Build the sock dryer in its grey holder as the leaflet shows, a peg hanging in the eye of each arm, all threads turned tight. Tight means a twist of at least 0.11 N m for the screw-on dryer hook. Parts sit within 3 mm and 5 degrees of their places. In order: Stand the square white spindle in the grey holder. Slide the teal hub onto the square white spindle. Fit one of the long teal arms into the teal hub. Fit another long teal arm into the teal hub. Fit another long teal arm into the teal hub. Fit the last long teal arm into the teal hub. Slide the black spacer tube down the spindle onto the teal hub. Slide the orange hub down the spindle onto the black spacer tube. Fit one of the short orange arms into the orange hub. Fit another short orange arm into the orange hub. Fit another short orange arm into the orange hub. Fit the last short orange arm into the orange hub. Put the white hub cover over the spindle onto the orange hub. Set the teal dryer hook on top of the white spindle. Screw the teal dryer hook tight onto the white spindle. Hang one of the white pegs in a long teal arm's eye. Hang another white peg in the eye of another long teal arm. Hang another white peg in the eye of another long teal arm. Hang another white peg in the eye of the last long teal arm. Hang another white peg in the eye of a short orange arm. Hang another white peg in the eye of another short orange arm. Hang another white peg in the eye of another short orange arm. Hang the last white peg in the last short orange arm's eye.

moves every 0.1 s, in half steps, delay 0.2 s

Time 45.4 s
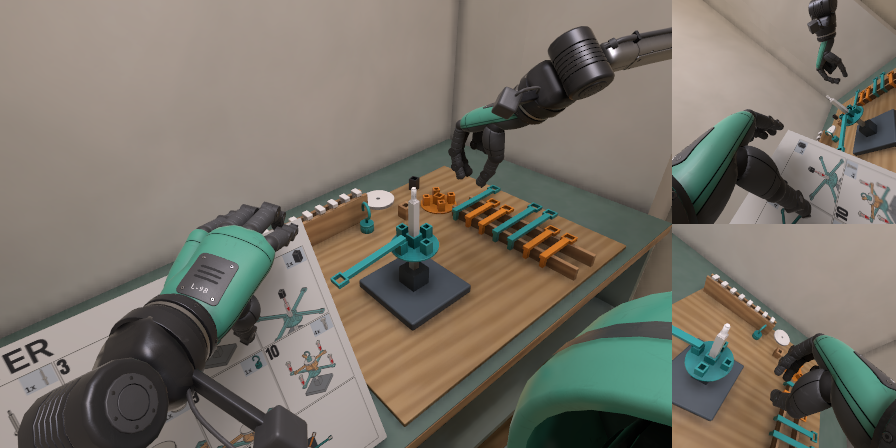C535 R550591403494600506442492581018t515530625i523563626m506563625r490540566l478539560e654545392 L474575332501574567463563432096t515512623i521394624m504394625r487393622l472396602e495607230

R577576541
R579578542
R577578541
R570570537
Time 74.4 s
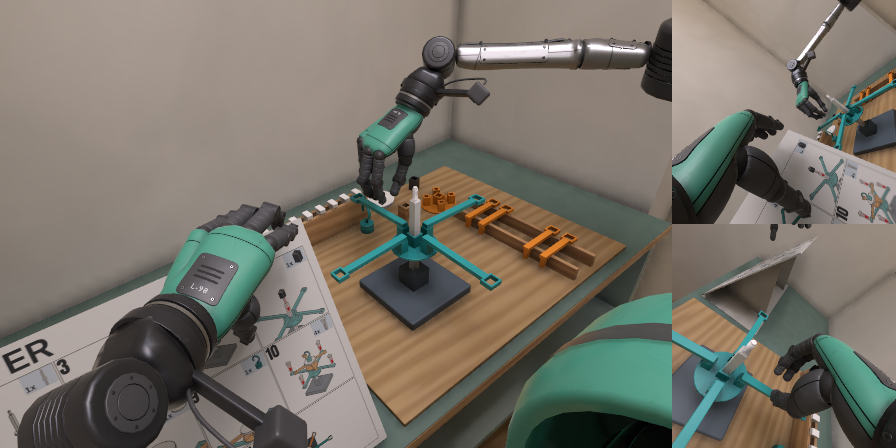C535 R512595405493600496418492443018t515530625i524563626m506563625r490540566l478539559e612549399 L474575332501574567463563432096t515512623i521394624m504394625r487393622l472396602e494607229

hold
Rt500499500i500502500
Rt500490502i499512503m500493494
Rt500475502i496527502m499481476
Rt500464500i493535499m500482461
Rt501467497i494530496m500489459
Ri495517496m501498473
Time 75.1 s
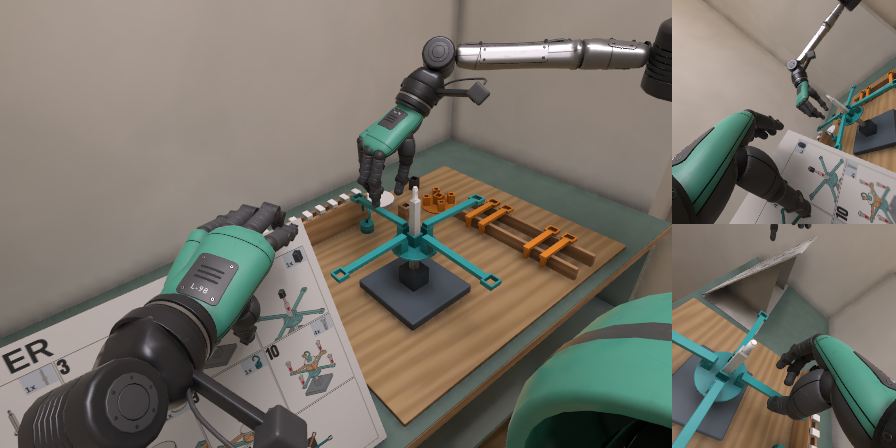C535 R512595405493600496418492443053t514502626i519595627m505544594r490540566l478539559e612549399 L474575332501574567463563432096t515512623i521394624m504394625r487393622l472396602e494607229

hold
Rt500497499m500500496
Rm500500498
R502494507498508499500t499510501i499495501
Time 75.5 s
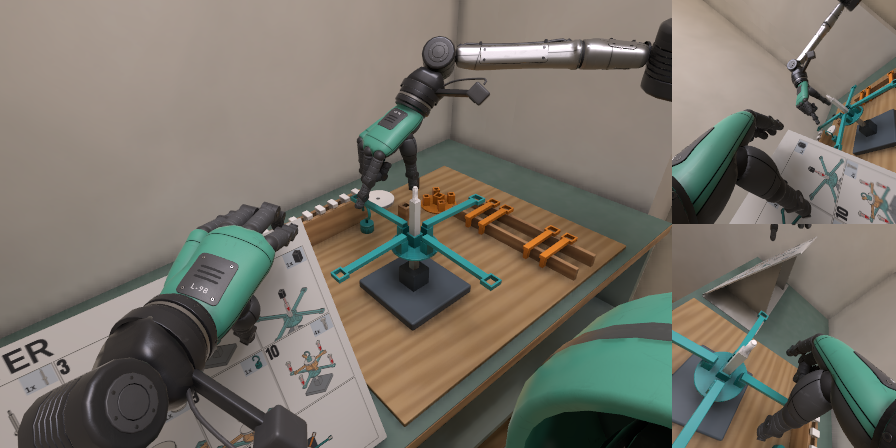C535 R512595405493600496418492443071t515488623i516605624m506544575r490540566l478539559e612549399 L474575332501574567463563432096t515512623i521394624m504394625r487393622l472396602e494607229

R505486516498520499500t500516501i500489501
R511488533496538501500t500515501i500487501
R516500549492556500500t500512500i500487500e546488502
R523514562490568499500t500512500i500487500e550486501
R523518566490574499500t500514500i500487500e549482498
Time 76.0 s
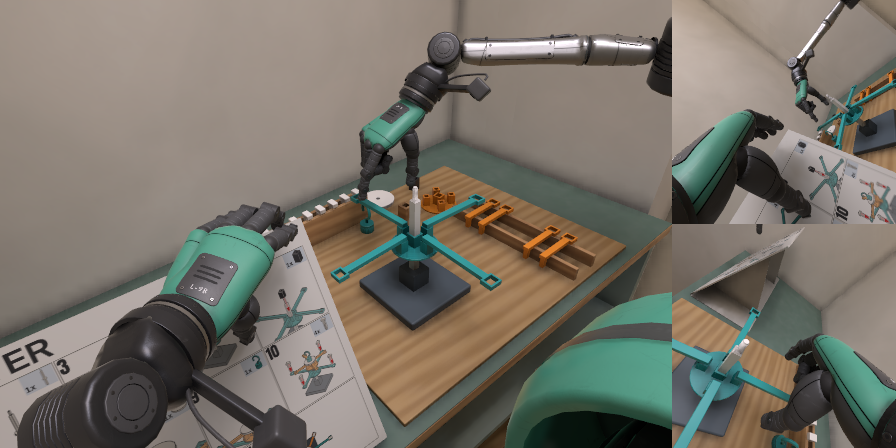C535 R513593410492600495409491459050t515503624i515593625m506544574r490540566l478539559e618547400 L474575332501574567463563432096t515512623i521394624m504394625r487393622l472396602e494607229

R524518564490574499500t500514500i500487500e539476497
R522516563489574501500t500510500i500488500e531470495
R522518563490574499500t500499500i500498500
R522520563490576499500t501507499i501490499m500500498r500500498l501500499
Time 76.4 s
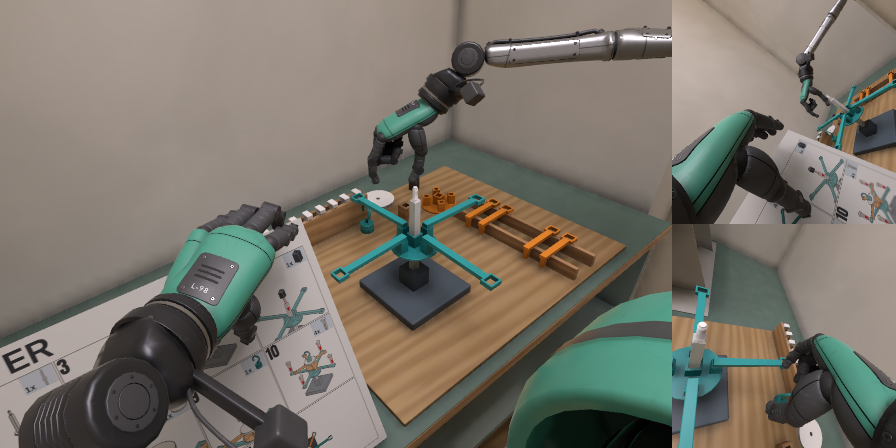C535 R518597422490599492401491509027t515519624i515577625m506544574r490540566l478539559e626543399 L474575332501574567463563432096t515512623i521394624m504394625r487393622l472396602e495607229

R522520563490576499500t500501500i500497500m500500501r500501500l501500500
R522522563492576500500t500503500m500500501r500500501
R521522565492574500500t500504499i500496499m500500501r500500501
R523526566495574503500t501515497i501486497m500500497r500500498l500500498e483496501
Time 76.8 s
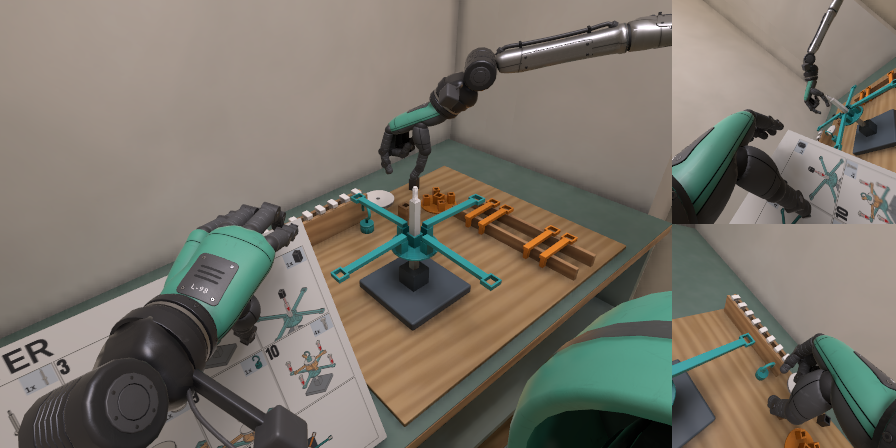C535 R522601435486599491419494558019t516523624i516570625m506543574r490540565l479539559e626537398 L474575332501574567463563432096t515512623i521394624m504394625r487393622l472396602e495607229

R525526567496576507500t500503500i500498500m500501500r500500499l500499500
R525530567497576510500t500509498i500492498m500500498r500500498l500500499
R525528568499576510500t499492502i499508502m500500502r500500501l500500502
R523532568500576508500l500500501
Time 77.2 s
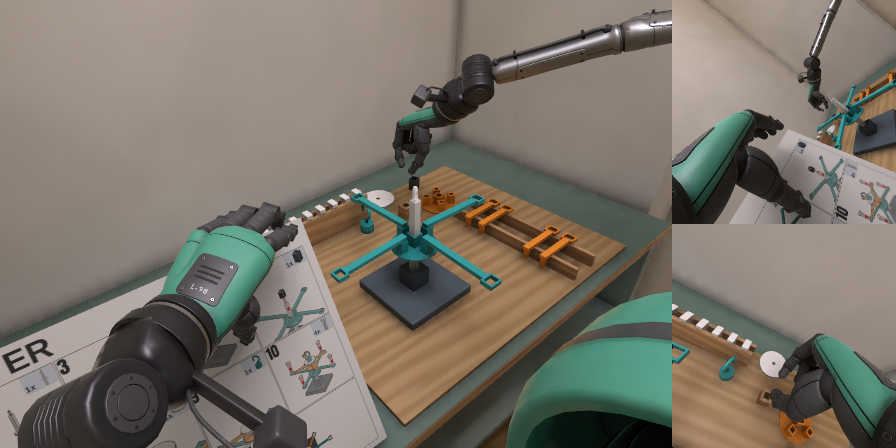C535 R527606449479598495459496591008t516531623i516563624m506544573r490540565l479539558e623538398 L474575332501574567463563432096t515512623i521394624m504394625r487393622l472396602e494607229

R523532568500576508500i499508502e446520500
R521532565497576510500r500500501e436520497
R523532566499576510500
R523534566498576508500
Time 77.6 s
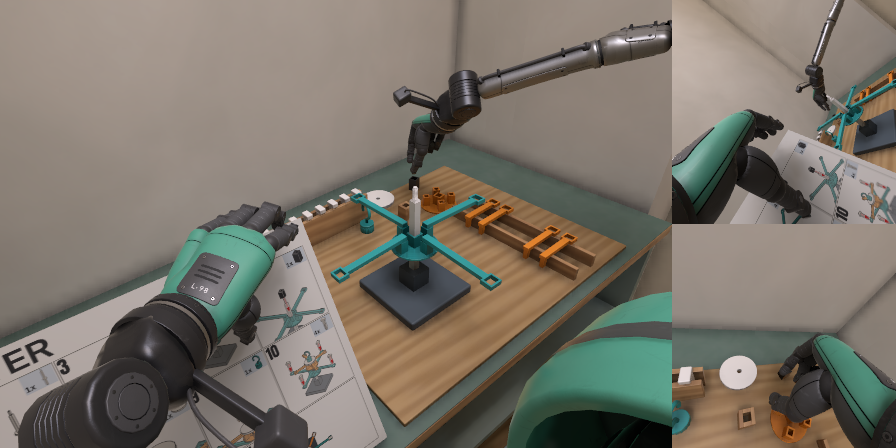C535 R531613463472596507510496599017t515525625i515569625m506543574r490540566l479539559e613541398 L474575332501574567463563432096t515512623i521394624m504394625r487393622l472396602e495606229

R518534556498566508500
R511536537498546506500
R505534518501526503500
R501524509
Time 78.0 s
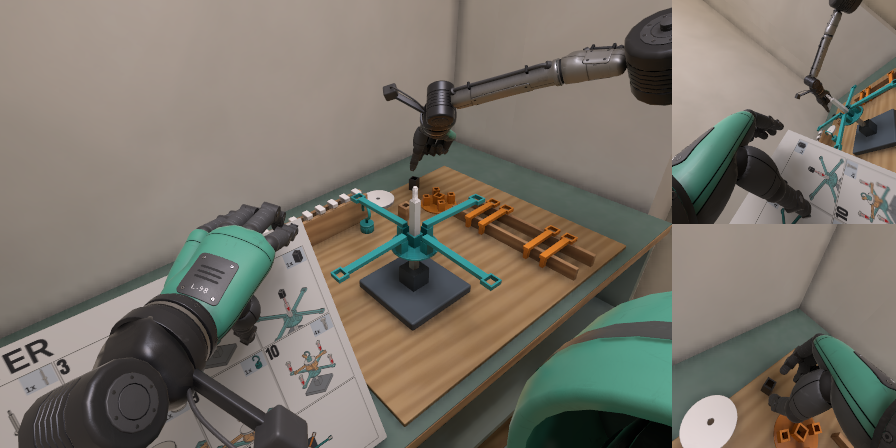C535 R536620476472594519557500582018t515524625i515570626m506543574r490540566l479539559e600551396 L474575332501574567463563432096t515512623i521394624m504394625r487393622l472396602e494607229

R499514502
R500508500500500500500
R498504499
hold
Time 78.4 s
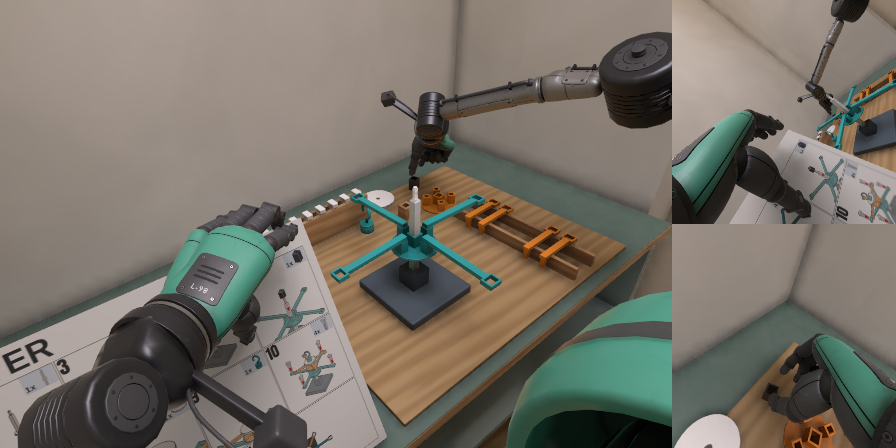C535 R536624477473594521560500580018t515524625i515570626m506543574r490540566l479539559e597554395 L474575332501574567463563432096t515512623i521394624m504394625r487393622l472396602e494607229

hold
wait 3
R502500501
hold
hold
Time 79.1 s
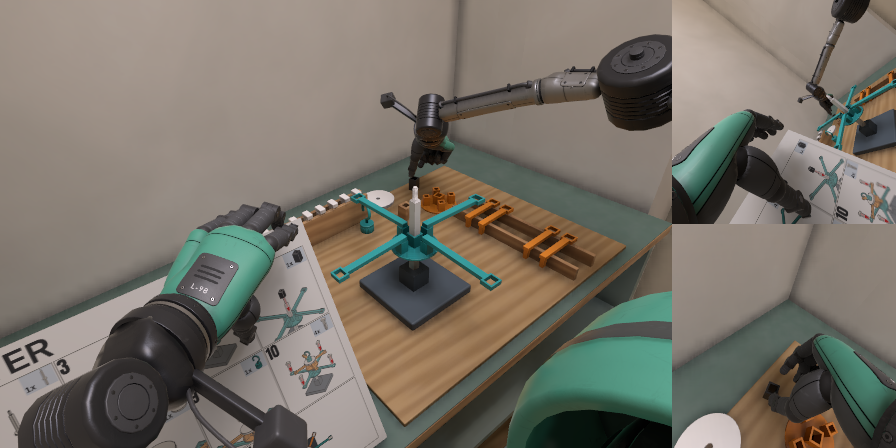C535 R536624477473594521560500580018t515524625i515570626m506543574r490540566l479539559e596555395 L474575332501574567463563432096t515512623i521394624m504394625r487393622l472396602e495607229

hold
R498516499498502499500
R496532501498504499500
R493540502498504499500
R495530503
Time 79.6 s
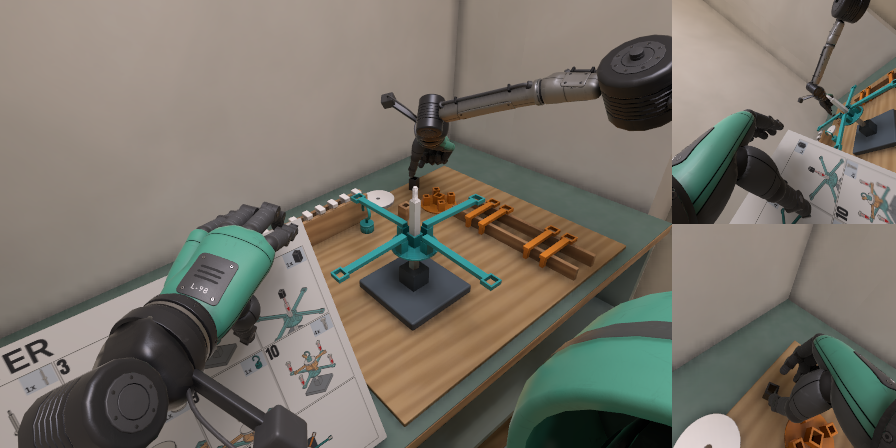C535 R536626478474594520561500579018t515524625i515570626m506543574r490540566l479539559e594557394 L474575332501574567463563432096t515512623i521394624m504394625r487393622l472396602e495607229

R497518501
hold
hold
hold
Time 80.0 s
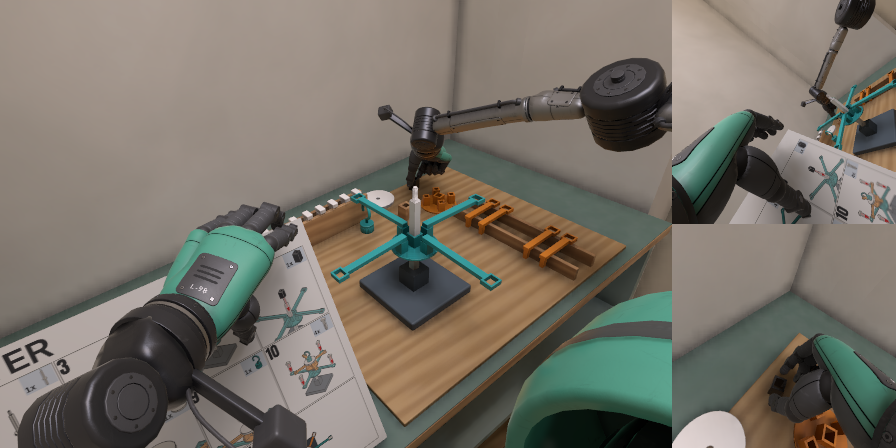C535 R535632478474595520562501578018t515524625i515570626m506543574r490540566l479539559e591561392 L474575332501574567463563432096t515512623i521394624m504394625r487393622l472396602e495607229

hold
Rt500507500i500494500
hold
Ri500494500
Rt500505500i500494500
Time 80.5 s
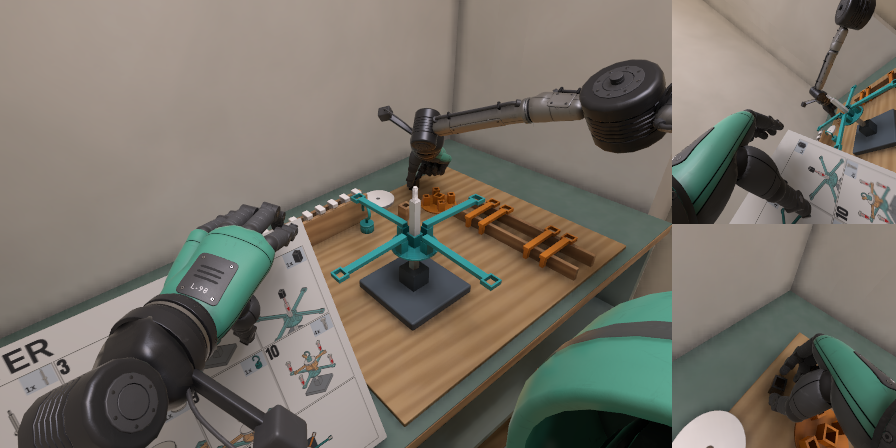C535 R535632478474594520562500578011t515529625i515566626m506543574r490540566l479539559e591561392 L474575332501574567463563432096t515512623i521394624m504394625r487393622l472396602e495607229

Rt500505500i500494500
Rt500500499
Rt500507498i501493498m500500499r500500499
Rt501513495i502487495m500500497r500500497l501500498
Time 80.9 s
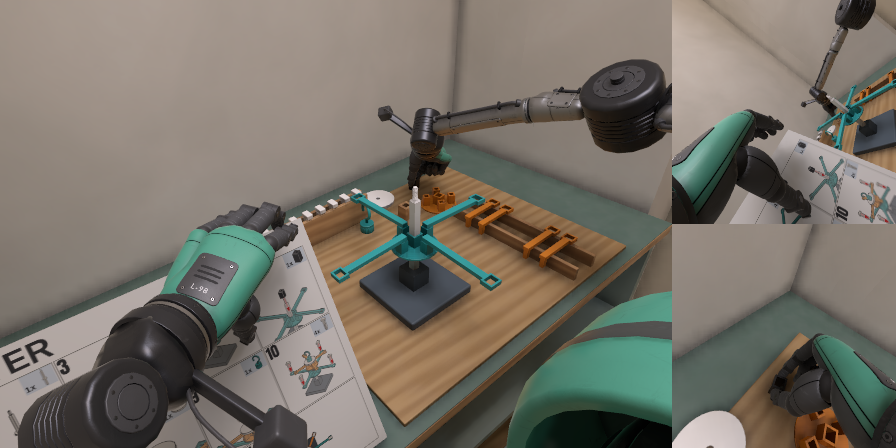C535 R535631478474594520562500578007t515531625i515562626m506543574r490540566l479539559e591561392 L474575332501574567463563432096t515512623i521394624m504394625r487393622l472396602e495607229

Rt502519493i503484493
Rt502519494m500500497r500500497l501500497
R500486500i503484494m500500497r500500497l501500497
R500466500i503483494m500500497
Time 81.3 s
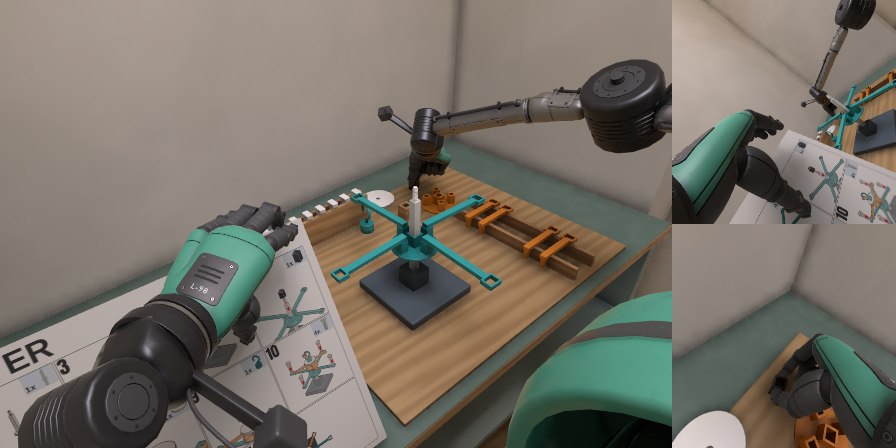C535 R535632478474594520562500578005t515532624i516561625m506544571r490540563l479539557e591561392 L474575332501574567463563432096t515512623i521394624m504394625r487393622l472396602e495607229

R500444487500494500500m500500497r500500497l500500498e530446518
R497438461500484500500m500500497r500500497l500500498
R494434433500470500500
R492434412498460499500m500500497r500501497l500501498
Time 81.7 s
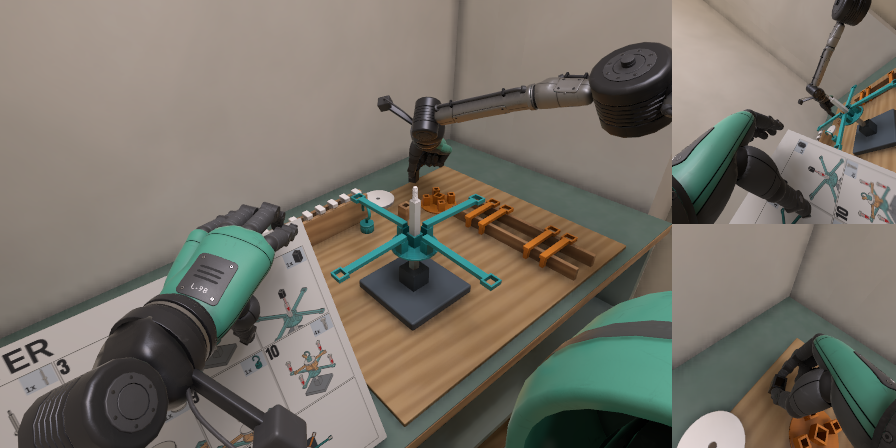C535 R534623475473594519559500581005t515533624i516561625m506544568r490540560l479539554e597552395 L474575332501574567463563432096t515512623i521394624m504394625r487393622l472396602e495607229

R489434400498456499500
R488434398498454499500m500500497l500501498
R486436397498454499500e570448497 Le499500502
R486434397498452499500t503517495m500501498r499501499l500501499e563454492
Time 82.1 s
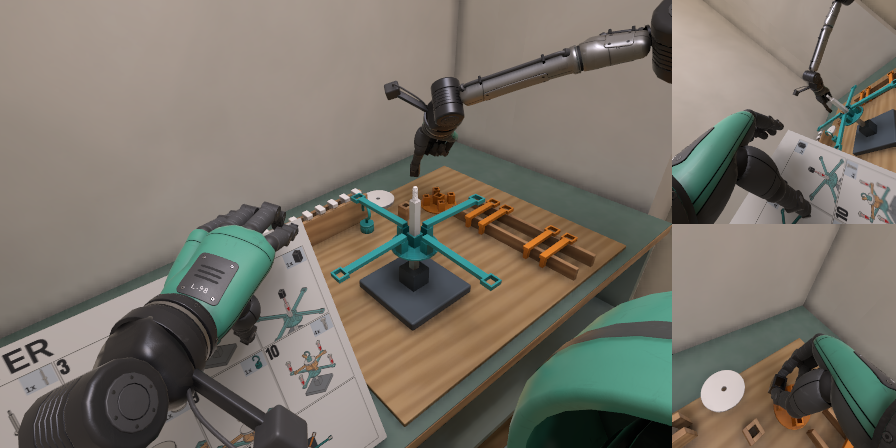C535 R532609456469594511534500594005t515533624i516561625m506544565r490541557l479540552e614539398 L474575332501574567463563432096t515512623i521394624m504394625r487393622l472396602e495607229

R486436397500452500500e555460490
R487436395500454500500
R487440395498454499500r500502499l500501500
R485440395498454499500
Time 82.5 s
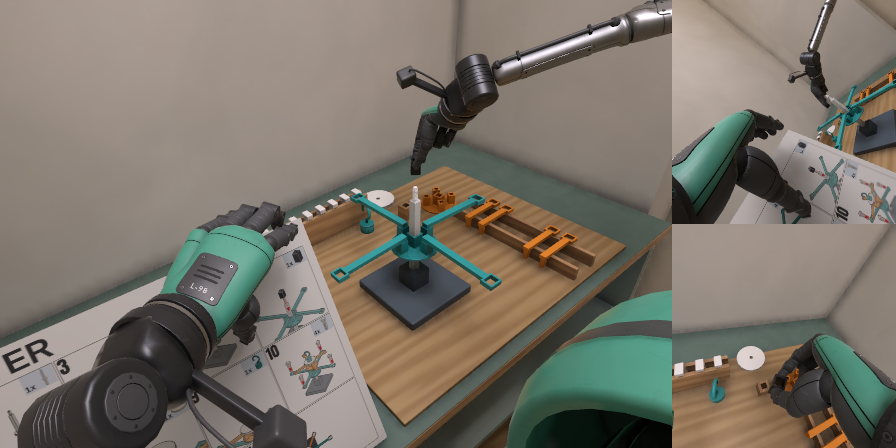C535 R529597435467594502503499600005t516533624i516561625m506545563r490541556l478541551e626530396 L474575332501574567463563432096t515512623i521394624m504394625r487393622l472396602e495607230

R483442394497454501500
R483442392499454502500e527478487
R485442393499454502500e521476486
R484442390500454500500
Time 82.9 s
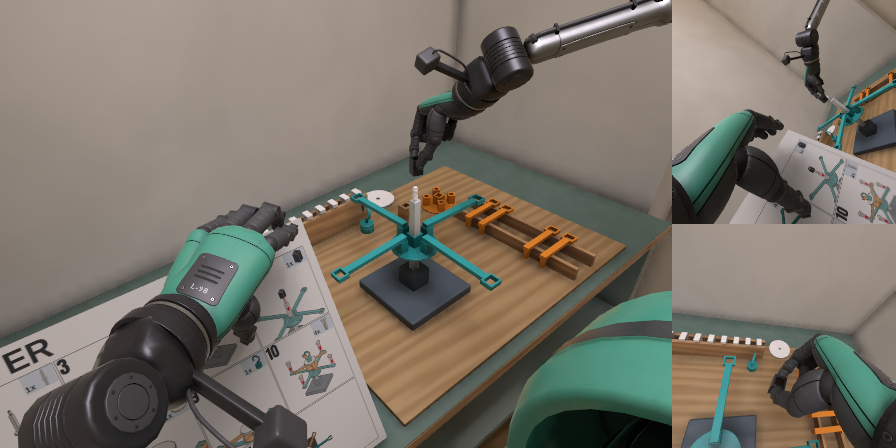C535 R526584411468594490468499595005t516533624i516561625m506545563r490543556l478542551e633526394 L474575332501574567463563432096t515512623i521394624m504394625r487393622l472396602e495607230

R485452401498458499500
R486464418498466499500
R492484445497476501500
R496502474
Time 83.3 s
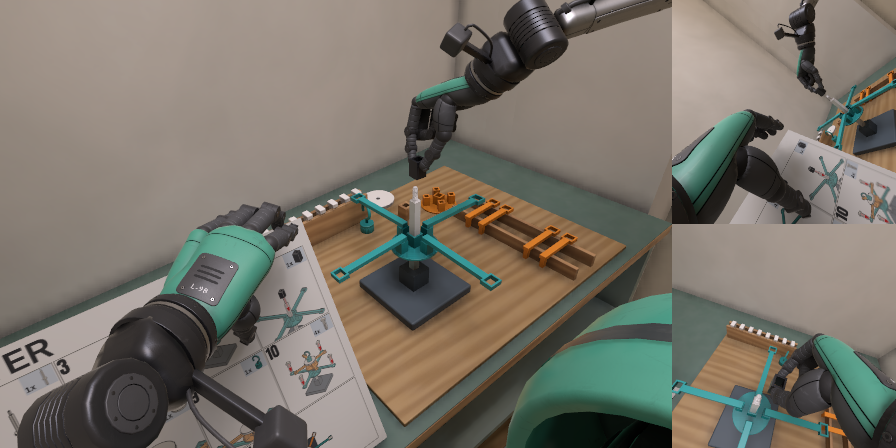C535 R523575394471594483447499585005t516533624i516561625m506545563r490543556l478542551e635523392 L474575332501574567463563432096t515512623i521394624m504394625r487393622l472396602e494607230

R500512494
R500510500
hold
hold
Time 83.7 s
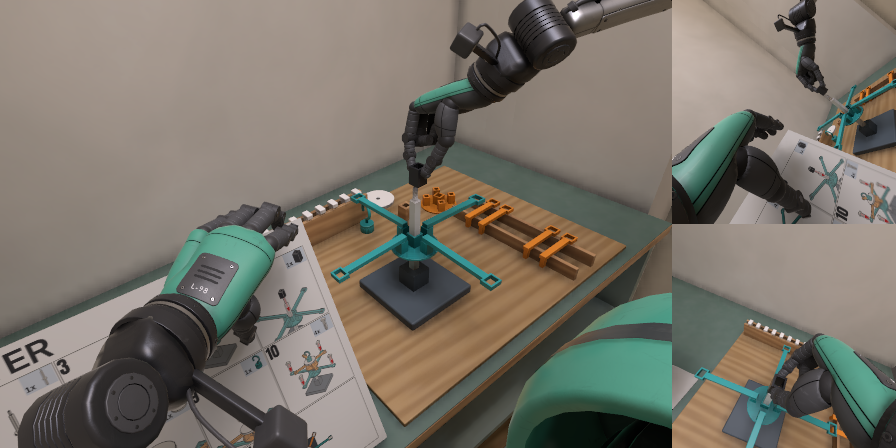C535 R523577391472594480442500582005t516533624i516561625m506545563r490543556l478542551e635524392 L474575332501574567463563432096t515512623i521394624m504394625r487393622l472396602e494607230

hold
R497512501503500497500
R495524503504502495500
R496532501504502495500e482498503
R500536500e489502503
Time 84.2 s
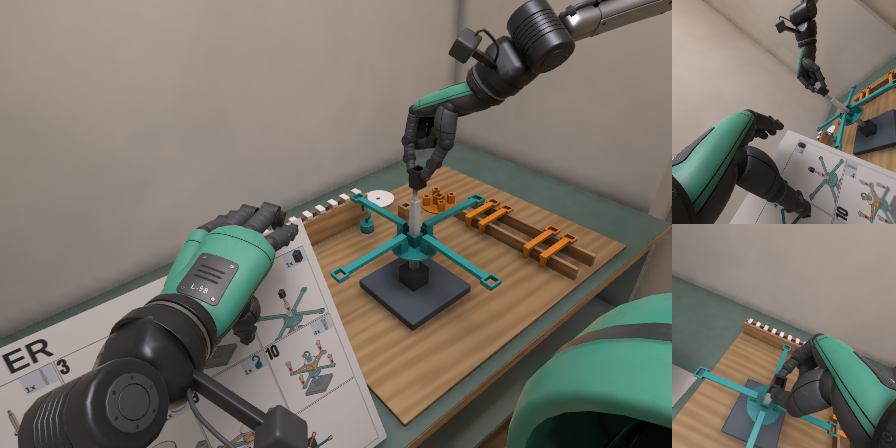C535 R522578391473595482443499582005t516532624i516561625m506545563r490543556l478542551e634524393 L474575332501574567463563432096t515512623i521394624m504394625r487393622l472396602e494607230

R500538500e492506504
R499526502e497506503
R499512502
R502504501
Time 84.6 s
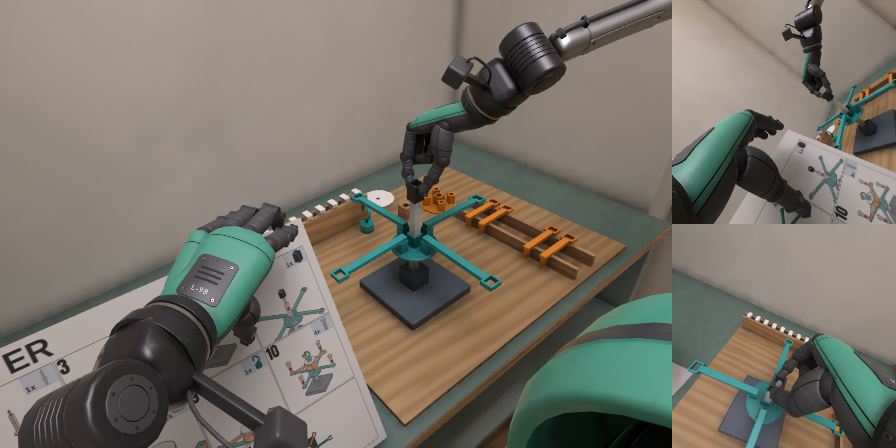C535 R522585391474595483443500582006t517532625i516561625m506545563r490543556l478542551e632524393 L474575332501574567463563432096t515512623i521394624m504394625r487393622l472396602e495607230

R501500498
hold
R500500500
hold
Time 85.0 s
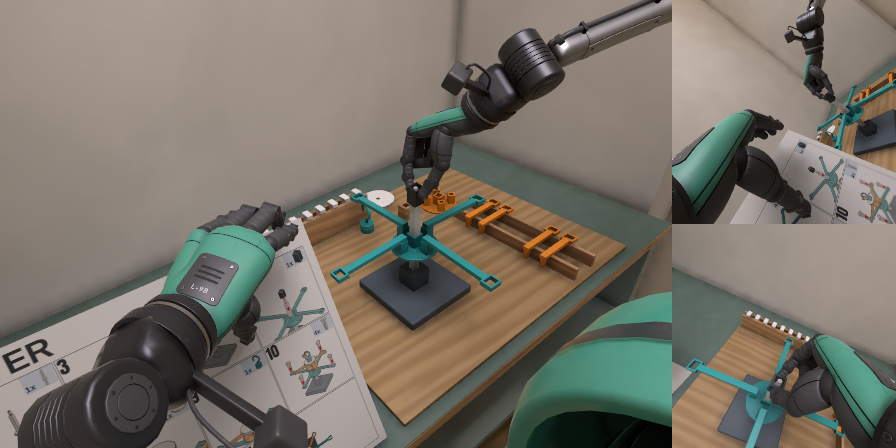C535 R522585391474595483443500582006t517532625i516561625m506545563r490543556l478542551e632525393 L474575332501574567463563432096t515512623i521394624m504394625r487393622l472396602e495607230

hold
R500520500
R500540500
R500554500
R502552501
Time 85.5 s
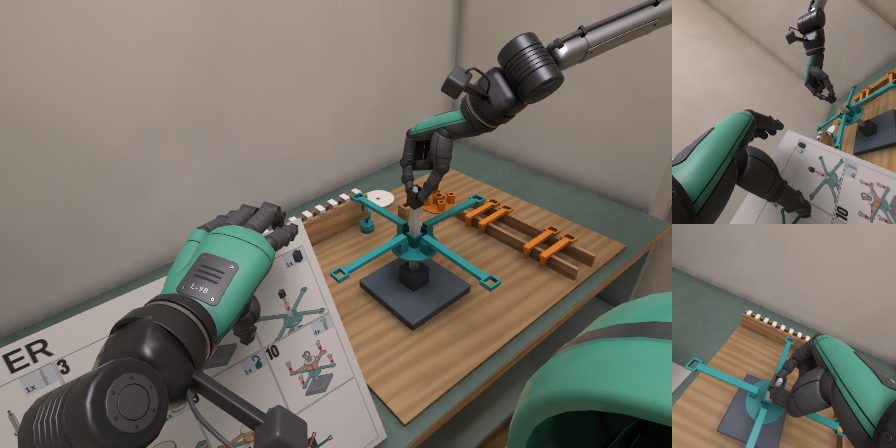C535 R522589391474595483443500582006t517532625i516561625m506545563r490543556l478542551e631526394 L474575332501574567463563432096t515512623i521394624m504394625r487393622l472396602e495607229

R502546501500502500500
R500534500
R500520500e495506503
R500514500e496500501
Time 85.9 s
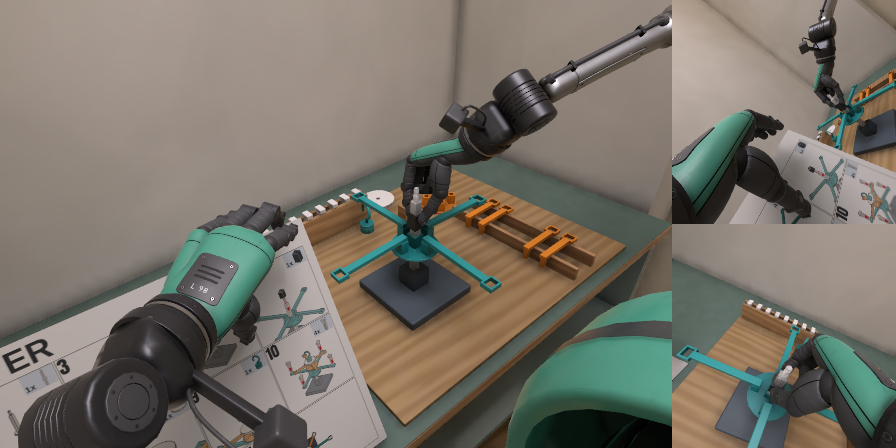C535 R522598391474595483444500583006t517532624i516561625m506545563r490543556l478542551e629530396 L474575332501574567463563432096t515512623i521394624m504394625r487393622l472396602e495607230

Rt500518494
R500504500
hold
hold
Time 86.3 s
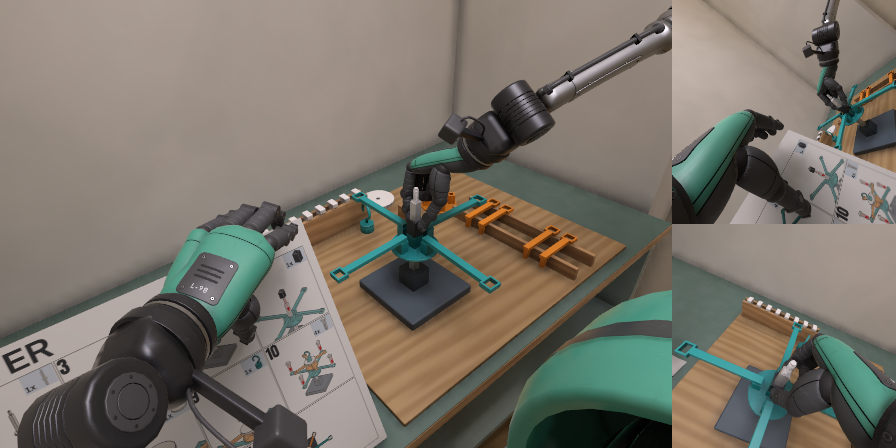C535 R522600391474595483444500583005t516533624i516561625m506545563r490543556l478542551e629530396 L474575332501574567463563432096t515512623i521394624m504394625r487393622l472396602e495607229

Rt500513496i501487496
Rt500505499i500496499
Rt500499500i500501500
Rt500498500i501501500
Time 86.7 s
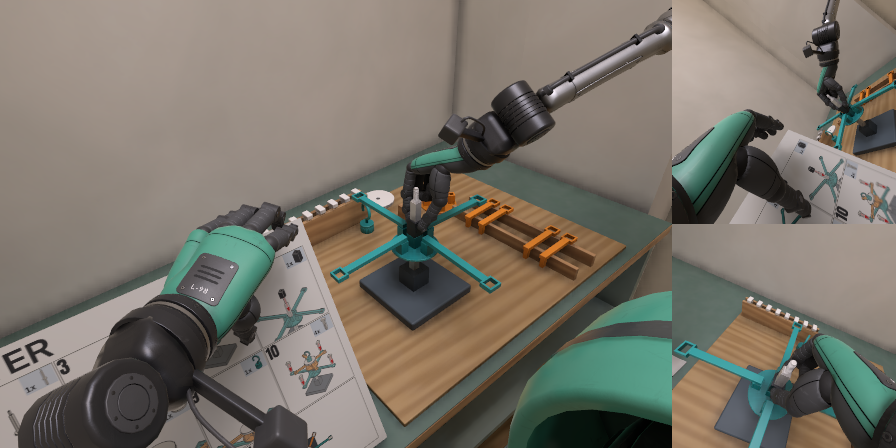C535 R522600391474595483444500583006t516533624i515562626m506545563r490543556l478542551e629530396 L474575332501574567463563432096t515512623i521394624m504394625r487393622l472396602e495607229

Rt500498500i500501500
Rt500498500i500502500
Rt500494500i500505500m500500502r500499501l500499501
Ri500506500r500499502l500500503
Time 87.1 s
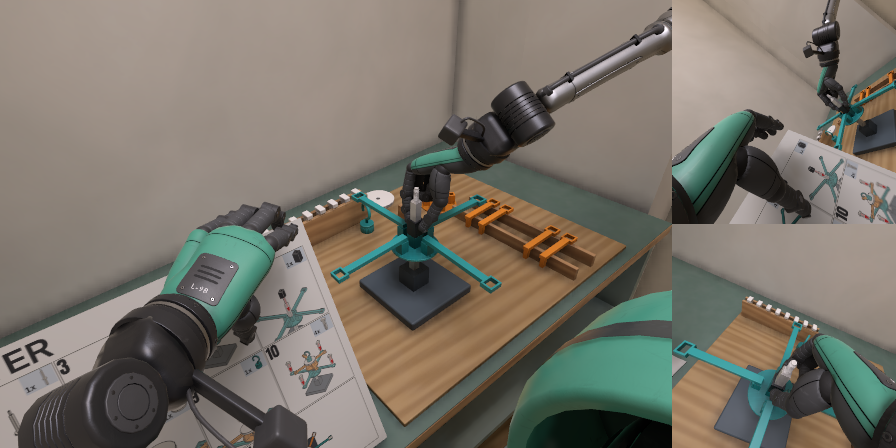C535 R522600392474595483444500583009t516530625i516564626m506545563r490543556l478542551e629530396 L474575332501574567463563432096t515512623i521394624m504394625r487393622l472396602e495607229

Rt499495500i499504500m500498507r500498506l500499504
Rt499498500m500498508r500499504l501497504
Rm500499507r500497504l501498505
Rm500501505r500498503
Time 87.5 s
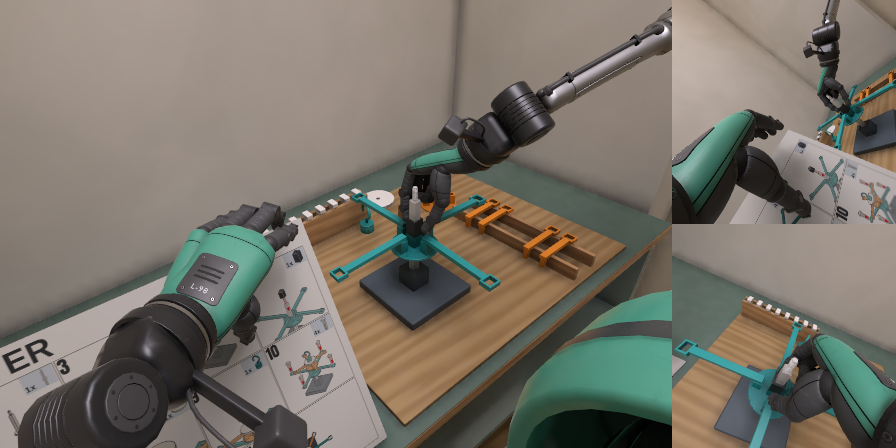C535 R522600391474595483444500583017t515524625i515569626m506543569r490541561l478540555e629530396 L474575332501574567463563432096t515512623i521394624m504394625r487393622l472396602e495607229

R502496501m500500502r500499503
R503478503m500500502r500500502l501500502
R507462504m500500501r500500502
R505466504r500501502
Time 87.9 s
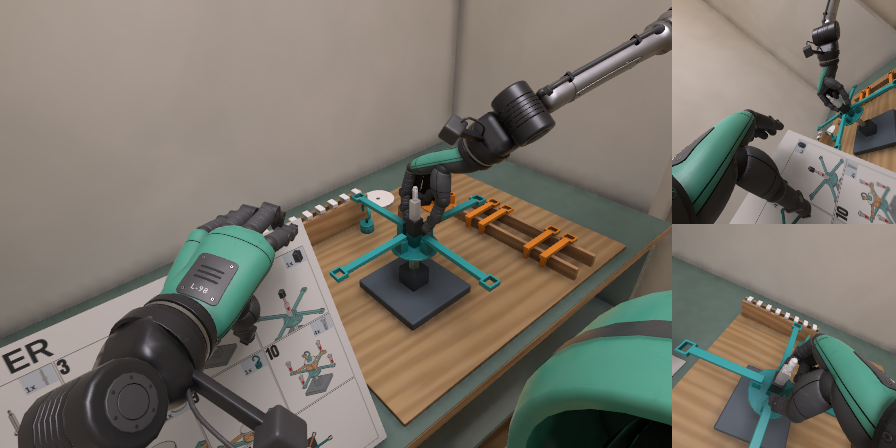C535 R522598392474595483444499583017t515524625i515569626m506543574r490539564l479539559e630530396 L474575332501574567463563432096t515512623i521394624m504394625r487393622l472396602e495607229

hold
R500498500
hold
hold
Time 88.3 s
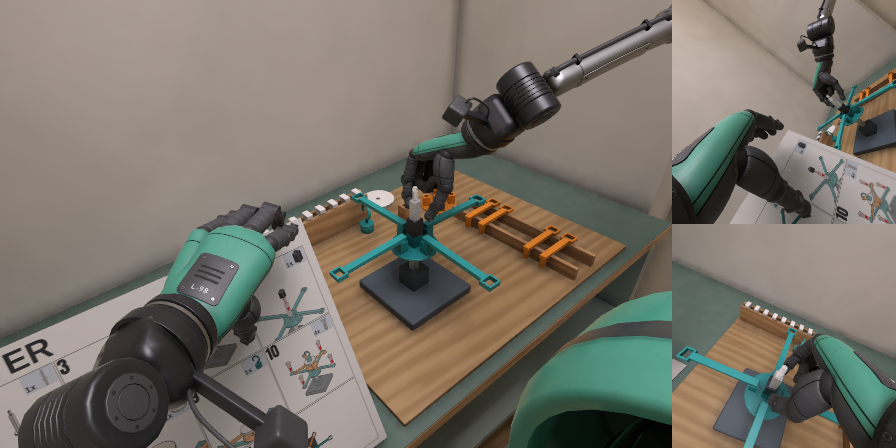C535 R523595392474595483444499583017t515524625i515569626m507543574r490540566l479539560e631529395 L474575332501574567463563432096t515512623i521394624m504394625r487393622l472396602e495607229

hold
R508488521501506498500t500499500i500502500
R515480545503512497500t500493500i500507500
R524484577504520493500t500487500i500513500e516492495
R532498594505524491500t500483500i500516500e512494495
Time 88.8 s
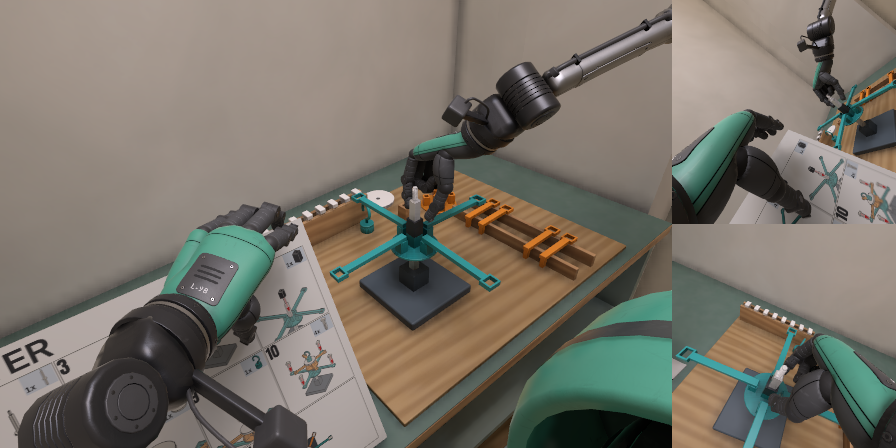C535 R524594395474595484446500584018t515524625i515570626m507543574r490540566l479539560e633528395 L474575332501574567463563432096t515512623i521394624m504394625r487393622l472396602e495607229

R536508607505528489500t500482500i500518500e507498498
R536512607505528491500t500484500i500515500
R534522605505528491500i500509499
R533534602505526489500
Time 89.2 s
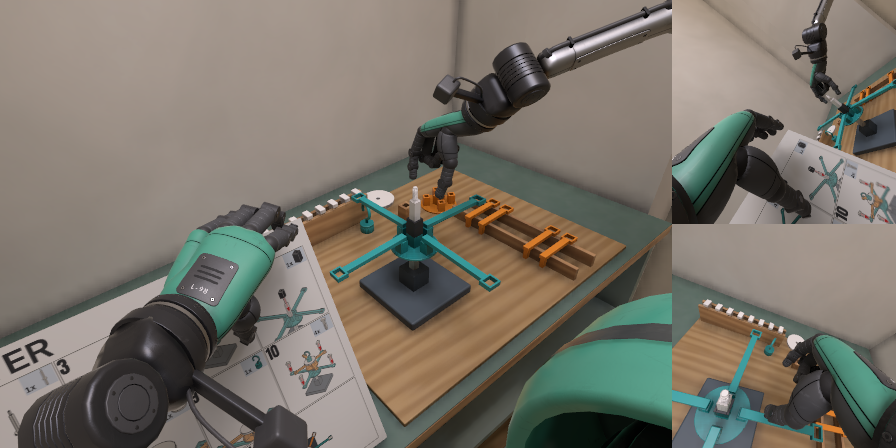C535 R531594416478597491463500593051t515502625i515592626m506543574r490540566l479539560e634528394 L474575332501574567463563432096t515512623i521394624m504394625r487393622l472396602e494607230

R530546597504524489500
R530556593503524490500i500501500e483536514
R530564591502522492500
R529568589502522492500
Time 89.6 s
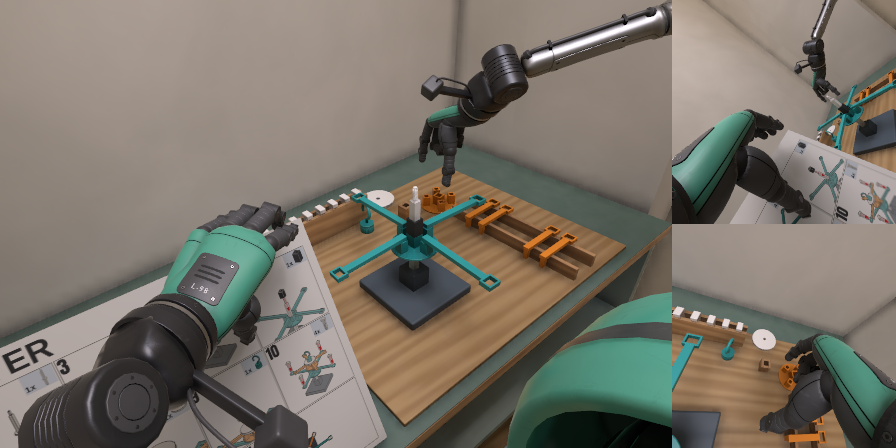C535 R537601434484599496477500597058t515497625i515596625m506543574r490540566l479539560e632533396 L474575332501574567463563432096t515512623i521394624m504394625r487393622l472396602e495607230

R528568586502522492500
R525566581502520492500
R519562560504514495500
R511554537503510497500e479538506
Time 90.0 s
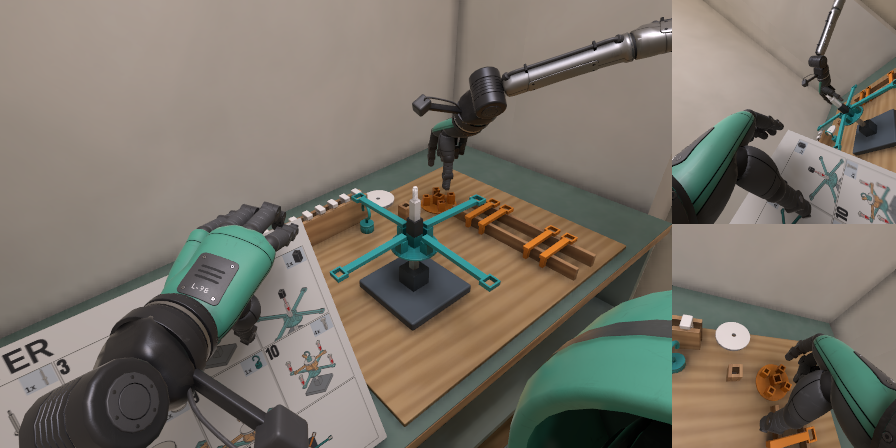C535 R543615452489599499493501600058t515497625i515596625m506543574r490540566l479539560e625541399 L474575332501574567463563432096t515512623i521394624m504394625r487393622l472396602e495607229

R505536516e488530505
R502522507
R498508499
R499506497
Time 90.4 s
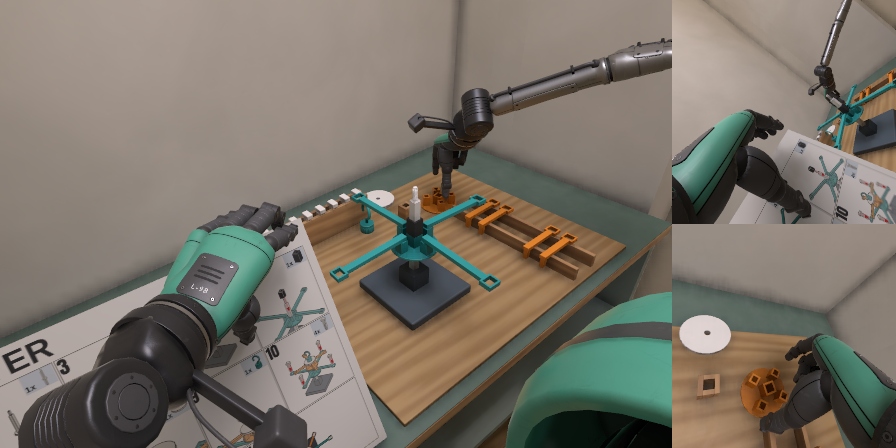C535 R546624459492600500499500600058t515497625i515596625m506543574r490540566l479539560e623546400 L474575332501574567463563432096t515512623i521394624m504394625r487393622l472396602e494607230

hold
hold
hold
R498516499499500497500
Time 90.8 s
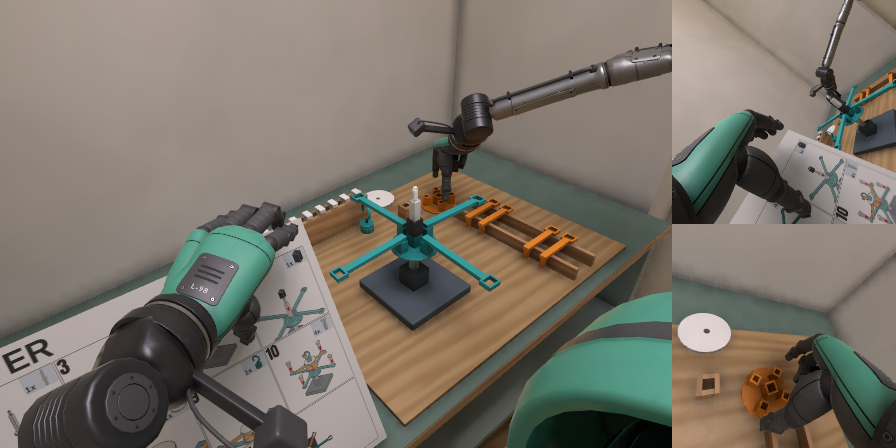C535 R545625459491600500499499600058t515497625i515596625m506543574r490540566l479539560e622547400 L474575332501574567463563432096t515512623i521394624m504394625r487393622l472396602e495607230

R496530499
R496536499
R498528499
R500518500
hold
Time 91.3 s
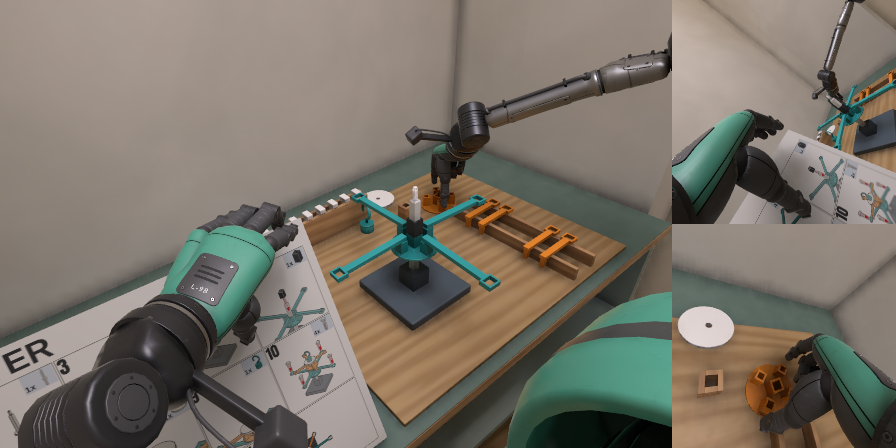C535 R545631459493600500498500600058t515497625i515596625m506543574r490540566l479539560e620550400 L474575332501574567463563432096t515512623i521394624m504394625r487393622l472396602e495607230

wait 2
Rt500504500i500495500
hold
Ri500495500
Rt500503500i500495500
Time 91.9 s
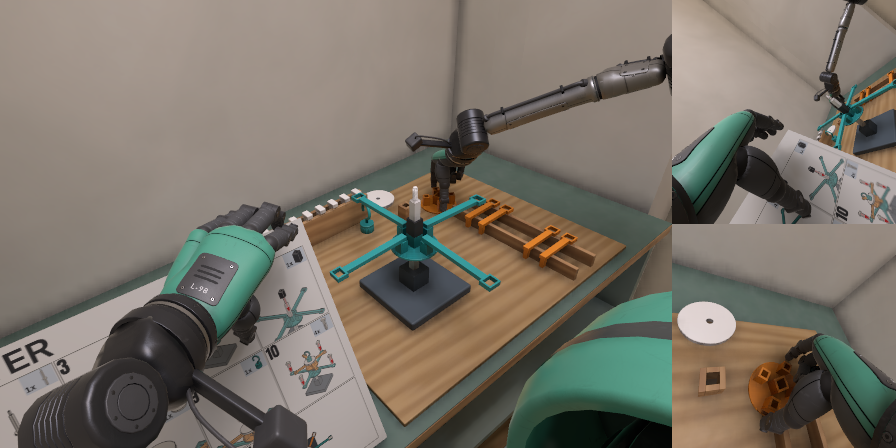C535 R545632459492600500499500600053t515500625i515592625m506543574r490540566l479539560e620551400 L474575332501574567463563432096t515512623i521394624m504394625r487393622l472396602e495607230

Rt500503500i500495500
Rt500503500i500495500
Rt500503500i500495500
Rt500500499i500499500
Rt500507500i500492500m500500499r500500499l500500499
Rt500516500i501485499m500500497r500500497l500500497
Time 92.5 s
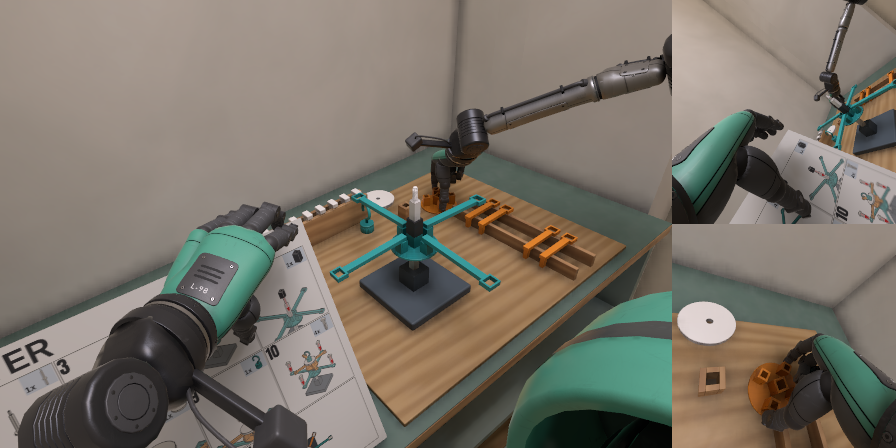C535 R545632459492600500499500600047t515503624i515587625m506543574r490540566l479539560e620551400 L474575332501574567463563432096t515512623i521394624m504394625r487393622l472396602e495607230

Rt501523500i502478498
Rm500500497r500500497
R501486498t502524498i502477497m500500497r500500497l501501497
R501464498t501523498m500500497
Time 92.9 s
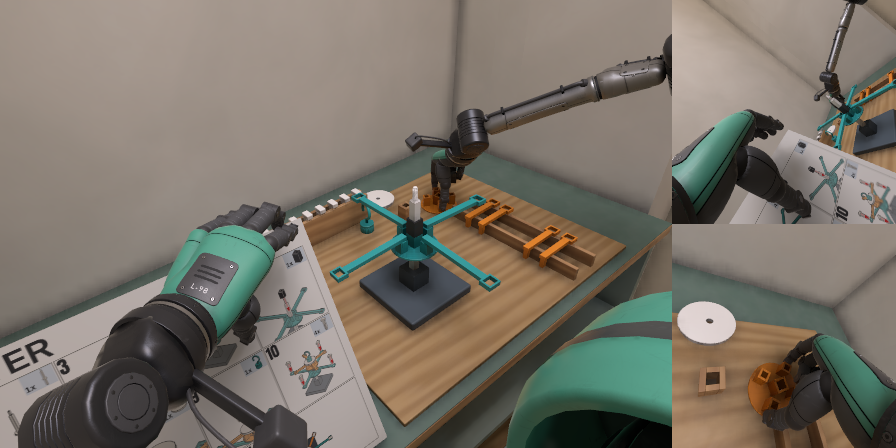C535 R545632459492600500499500600044t515505625i515585625m507543571r490540563l479539557e620551400 L474575332501574567463563432096t515512623i521394624m504394625r487393622l472396602e495607230

R495442488m500500497r500500497
R490426465500504500500m500500497r500500497l500500498e511460497
R481420442e510452495
R475414432500506500500m500500497r500501498l500500498e506454494
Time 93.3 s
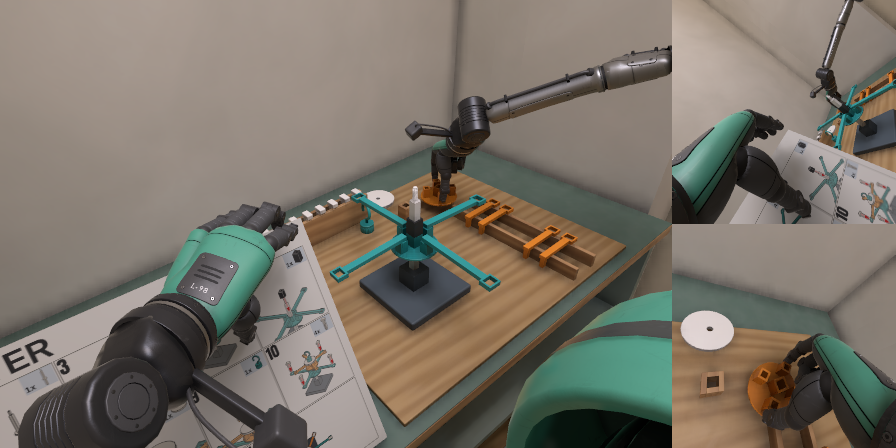C535 R544623456492600500499500600044t515505625i515585625m507543568r490540560l479540554e622546399 L474575332501574567463563432096t515512623i521394624m504394625r487393622l472396602e495607230

R475412427498506499500e502454492
R475412425498506499500
R475412425500506500500m500501498r499501499l500501499
R474414423500506500500
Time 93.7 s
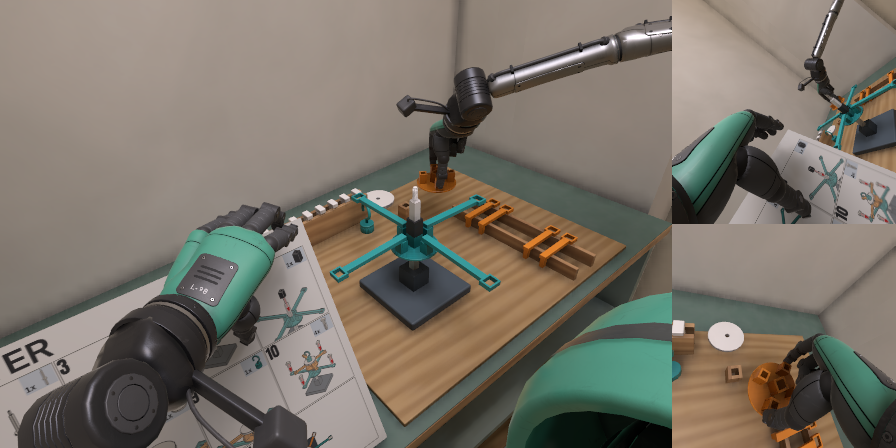C535 R539605442492600501503500600044t515505625i515585625m507543565r490541558l479540552e623537398 L474575332501574567463563432096t515512623i521394624m504394625r487393622l472396602e494607230

R471416420498506499500
R470422415499506497500t502523498m500501499r500501499l500501499e471456485
R469430411499506497500e468454482
R468434406500506500500e462456480
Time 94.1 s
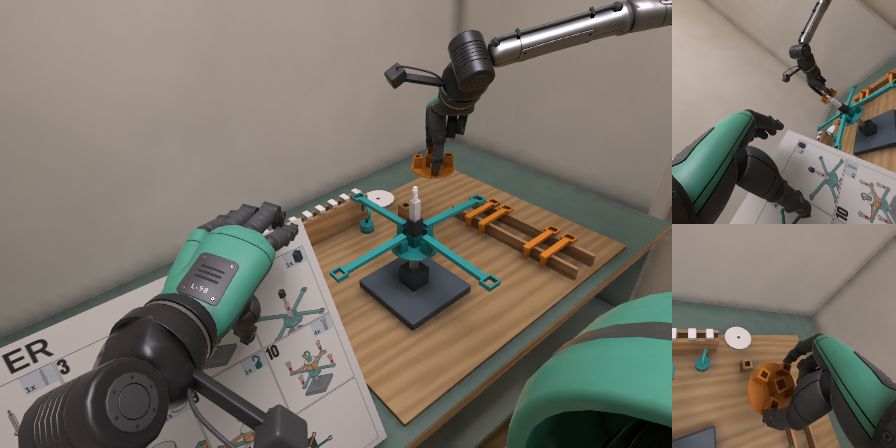C535 R533587424492600501508499600045t515505625i515585625m507545563r490542556l478542551e621529396 L474575332501574567463563432096t515512623i521394624m504394625r487393622l472396602e494607230

R465440403500506500500
R465444399500508500500
R465452397498508499500
R465454397500508500500e444466470
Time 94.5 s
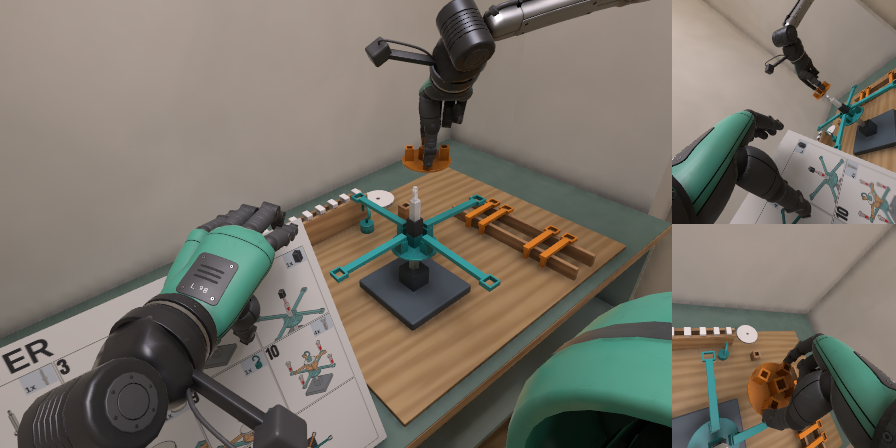C535 R527577408492600502512499599045t515505624i515585625m507545563r490542556l478542551e613521392 L474575332501574567463563432096t515512623i521394624m504394625r487393622l472396602e494607230

R470478415e450476474
R481514446e464494487
R495538477498502499500e480508498
R499532496e491508501
